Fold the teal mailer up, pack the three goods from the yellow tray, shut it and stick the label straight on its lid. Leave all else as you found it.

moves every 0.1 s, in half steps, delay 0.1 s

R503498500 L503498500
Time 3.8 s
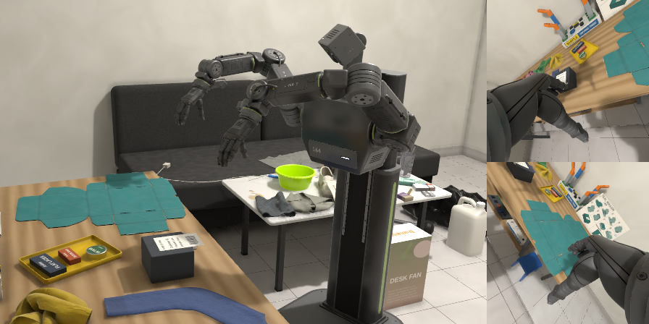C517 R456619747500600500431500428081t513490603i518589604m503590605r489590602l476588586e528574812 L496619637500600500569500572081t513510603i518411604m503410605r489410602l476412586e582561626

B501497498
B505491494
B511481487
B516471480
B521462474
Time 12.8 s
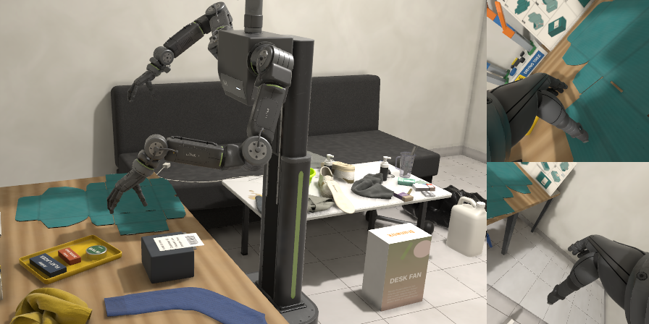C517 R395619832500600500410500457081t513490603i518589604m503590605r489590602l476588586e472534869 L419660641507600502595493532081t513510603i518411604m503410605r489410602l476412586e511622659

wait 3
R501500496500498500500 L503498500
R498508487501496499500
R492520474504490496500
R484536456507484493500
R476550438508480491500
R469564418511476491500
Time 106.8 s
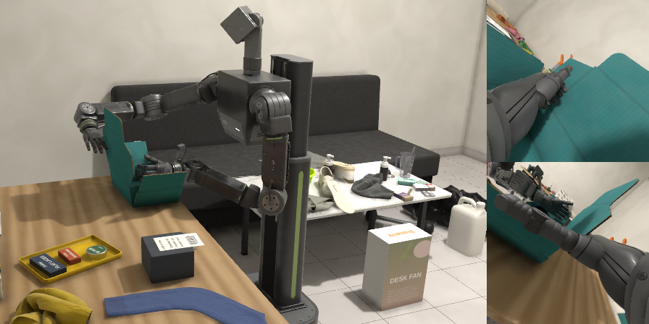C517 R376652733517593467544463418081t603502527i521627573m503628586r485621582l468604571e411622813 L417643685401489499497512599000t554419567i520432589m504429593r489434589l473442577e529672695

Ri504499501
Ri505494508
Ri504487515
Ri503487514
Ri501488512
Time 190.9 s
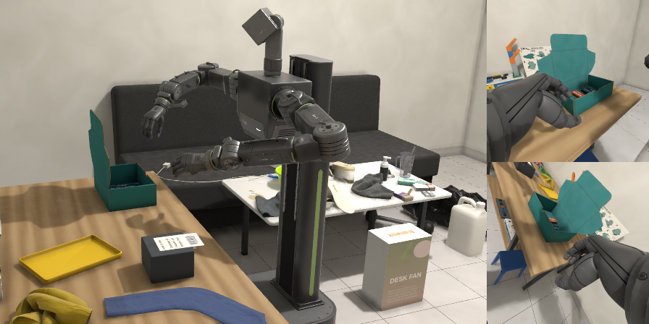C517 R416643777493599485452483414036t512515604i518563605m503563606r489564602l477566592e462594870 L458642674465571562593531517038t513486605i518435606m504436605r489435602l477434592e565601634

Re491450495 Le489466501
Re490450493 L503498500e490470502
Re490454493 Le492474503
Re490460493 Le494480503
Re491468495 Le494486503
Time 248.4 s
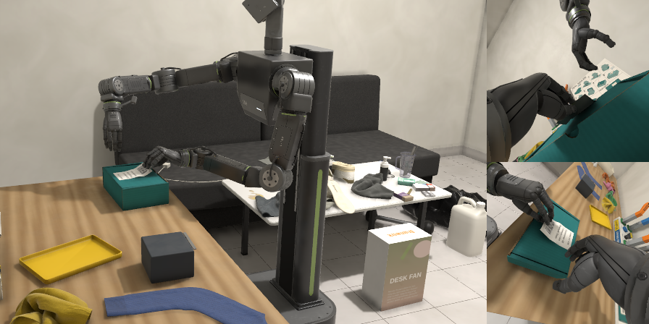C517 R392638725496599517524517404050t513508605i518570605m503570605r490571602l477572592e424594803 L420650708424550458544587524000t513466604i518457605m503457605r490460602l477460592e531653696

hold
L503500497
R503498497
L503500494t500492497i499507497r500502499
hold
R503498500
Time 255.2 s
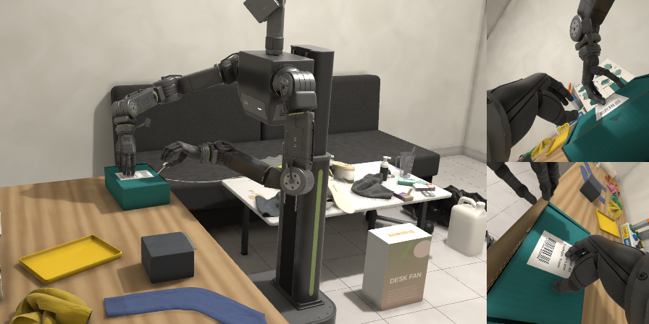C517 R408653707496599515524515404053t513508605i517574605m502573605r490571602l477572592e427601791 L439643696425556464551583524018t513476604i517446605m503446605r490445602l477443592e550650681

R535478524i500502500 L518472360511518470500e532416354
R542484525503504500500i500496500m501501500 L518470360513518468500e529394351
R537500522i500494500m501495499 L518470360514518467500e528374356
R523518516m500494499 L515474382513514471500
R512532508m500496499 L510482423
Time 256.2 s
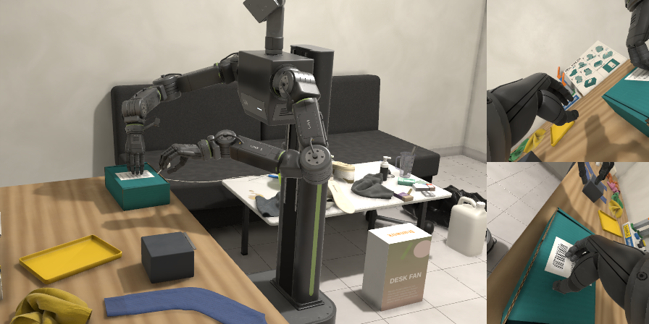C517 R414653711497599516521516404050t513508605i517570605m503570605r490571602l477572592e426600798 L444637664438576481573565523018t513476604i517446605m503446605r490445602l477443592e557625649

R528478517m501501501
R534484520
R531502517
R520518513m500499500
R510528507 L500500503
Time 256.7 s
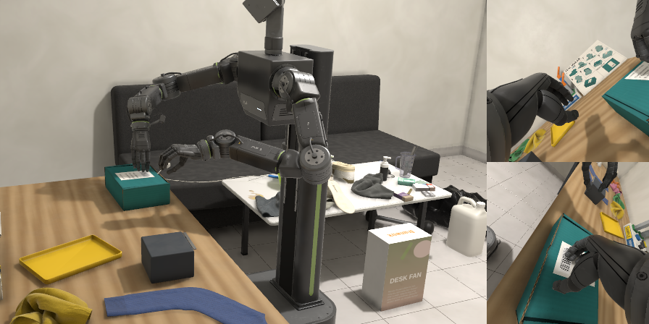C517 R419651713496599517521517404051t513508605i518571606m504571606r490571602l477572592e425600801 L444637664439577481573564523018t513476604i517446605m503446605r490445602l477443592e557625648

R506528503
hold
R502508504i500501500m499501500
R502486504
R496468513503502500500m500502501
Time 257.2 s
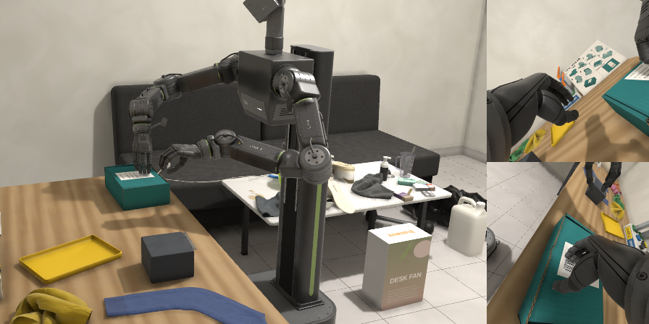C517 R420653714497599516521516404050t513508605i517570605m503570605r490571602l477572592e426601802 L443638664439577481573564523018t513476604i517446605m503446605r490445602l477443592e557625649

R489450527500508500500i501501500
R478442551494516500500
R466446577492524500500e499472585
R454452596489530501500e507474606
R447454606487532499500e514474615
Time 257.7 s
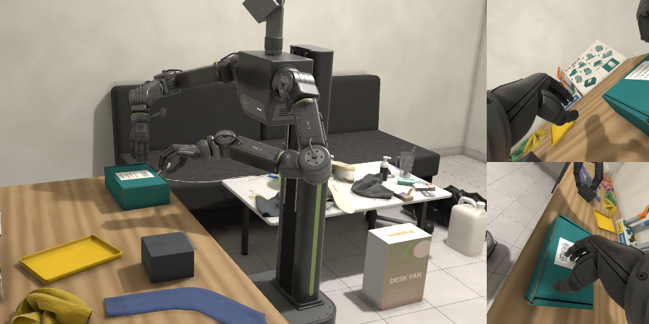C517 R415644723498599513510513401051t513508605i518571605m503571606r490571602l477572592e425596813 L443638664439577481573564523018t513476604i517446605m503446605r490445602l477443592e557625649

R446456610486534501500
R446456613486534501500
R448456612486536501500
R448456612487536499500
R457464593489530498500
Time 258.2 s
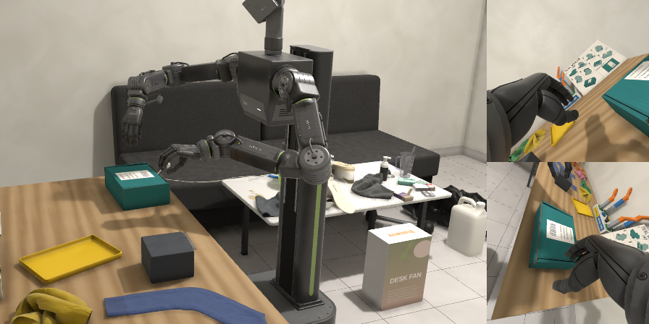C517 R404635745499600503486503401051t513508605i518571605m503571606r490571602l477572592e431592836 L443638664439577481573564523018t513476604i517446605m503446605r490445602l477443592e557625648

R472476561493520499500
hold
hold
R500498503
hold
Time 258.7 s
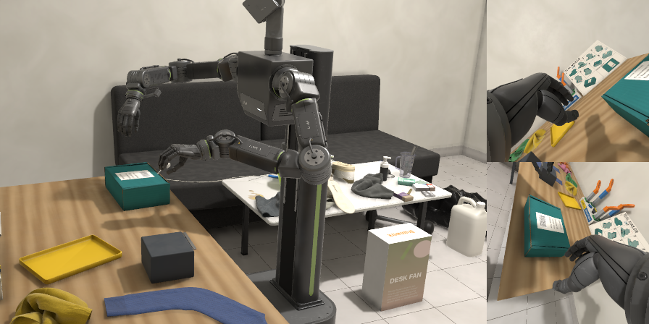C517 R400632752500600500478500402051t513508605i518571605m503571606r490571602l477572592e434591843 L443638664439577481573564523018t513476604i517446605m503446605r490445602l477443592e557625648

hold
hold
hold
L504498501
L506498503
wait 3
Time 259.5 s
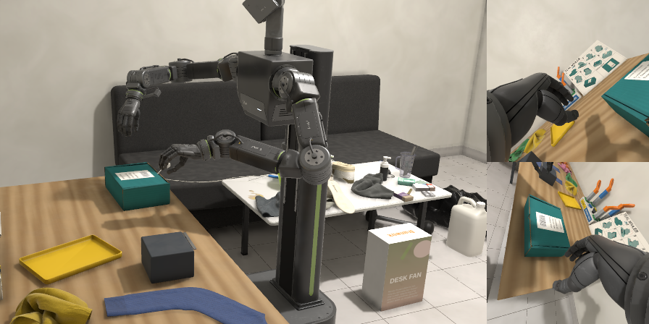C517 R400632752500600500478500402051t513508605i518571605m503571606r490571602l477572592e434590843 L444637665439577481573564523018t513476604i517446605m503446605r490445602l477443592e557625648

hold
L510492495t500507500i500493500m500493500r500494500l500494500
L517486491t500512500i500488500m500487500r500489500l500489500
L525482487t500515500i500485500m500485500r500488500l500488500
L526482486t500510500r500490500
L528480487i500495500l500495500
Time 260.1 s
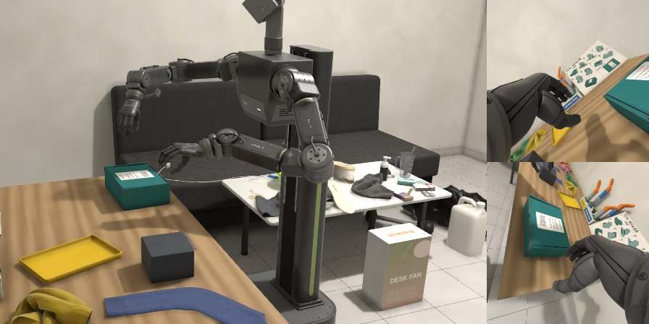C517 R400632752500600500478500402051t513508605i518571605m503571606r490571602l477572592e434590843 L446636663439577481573564523044t513489604i517432605m503432605r489433602l477431592e560622647

L528480484l500497500
L528480484
L528480484
L528480484
L525480487
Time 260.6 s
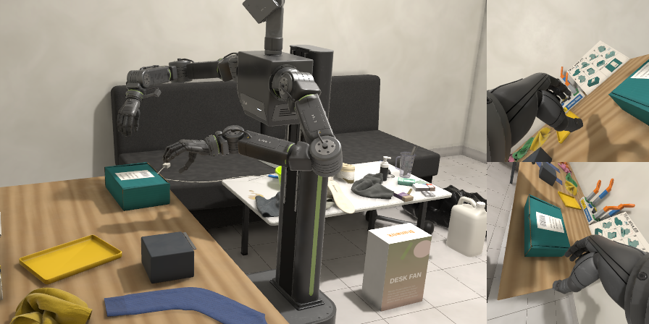C517 R400632752500600500478500402051t513508605i518571605m503571606r490571602l477572592e434590843 L451632660439577481573564523050t513492604i517429605m503429605r489429602l477427592e566615644

L519486491
L512492495
hold
hold
hold
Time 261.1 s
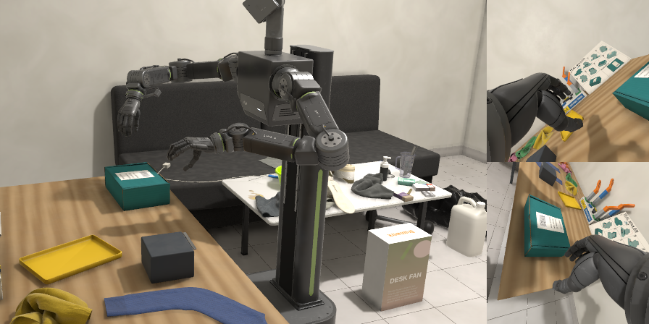C517 R400632752500600500478500402051t513508605i518571605m503571606r490571602l477572592e434590843 L454630659439577481573564523050t513492604i517429605m503429605r489429602l477427592e568611642

hold
hold
hold
hold
hold
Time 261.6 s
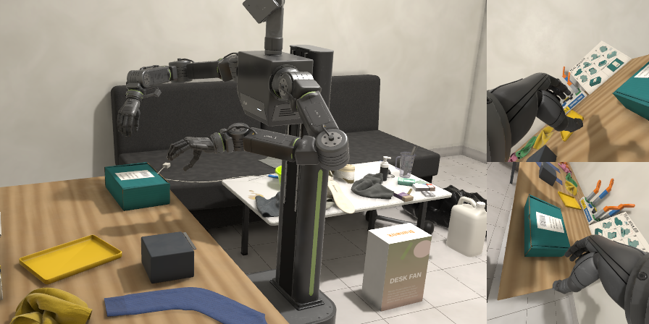C517 R400632752500600500478500402051t513508605i518571605m503571606r490571602l477572592e434590843 L454630659439577481573564523050t513492604i517429605m503429605r489429602l477427592e568611642

hold
hold
hold
hold
hold
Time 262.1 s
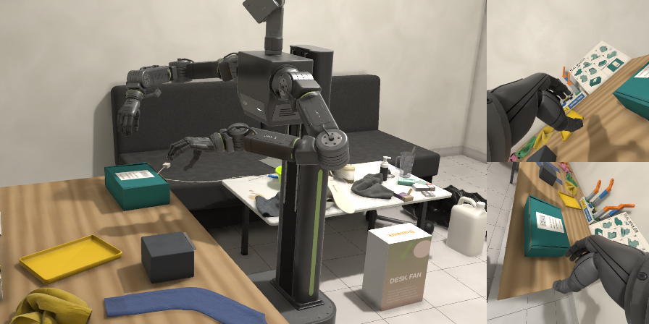C517 R400632752500600500478500402051t513508605i518571605m503571606r490571602l477572592e434590843 L454630659439577481573564523050t513492604i517429605m503429605r489429602l477427592e568611642

done
